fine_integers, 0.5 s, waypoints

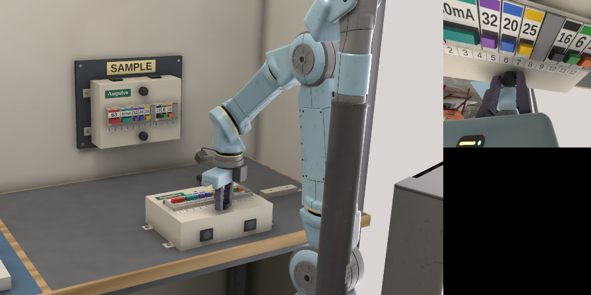R 379 -67 85, 0 0 -100, 14 -99 0, 27. Base. Camera -511 980 621, 63 -72 -28, -75 -66 4
37927,-6731,8491,-31332,-2280,3,2693,0,0,0

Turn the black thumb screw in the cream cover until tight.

38829,-6343,8520,-28288,-13659,1,2948,-1,7,2
